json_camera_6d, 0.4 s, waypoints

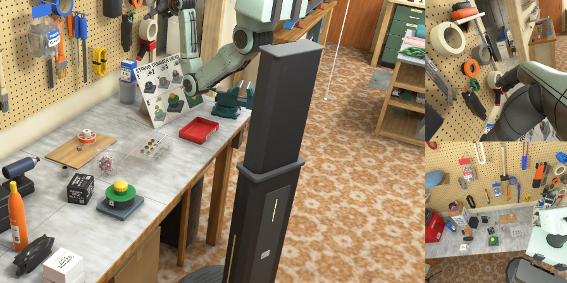R -267 -578 2157, -82 30 49, 33 -45 83, 115, tips 20 -13 147, 30 125 149, 8 126 150, -13 48 80. Base. Camera 1128, 10 -86 -50
{"arm": {"position": [-0.267, -0.578, 2.157], "rotation": [-0.465, -0.843, -0.271, 0.330, -0.449, 0.830], "gripper": 0.115, "thumb": [0.020, -0.013, 0.147], "index": [0.030, 0.125, 0.149], "middle": [0.008, 0.126, 0.150], "ring": [-0.013, 0.048, 0.080]}, "base": [0.000, 0.000, 0.000]}

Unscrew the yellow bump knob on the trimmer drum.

{"arm": {"position": [-0.306, -0.513, 2.130], "rotation": [-0.585, -0.734, -0.346, 0.125, -0.502, 0.856], "gripper": 0.114, "thumb": [0.020, -0.012, 0.148], "index": [0.030, 0.121, 0.150], "middle": [0.008, 0.125, 0.150], "ring": [-0.013, 0.048, 0.080]}, "base": [0.000, 0.000, 0.000]}
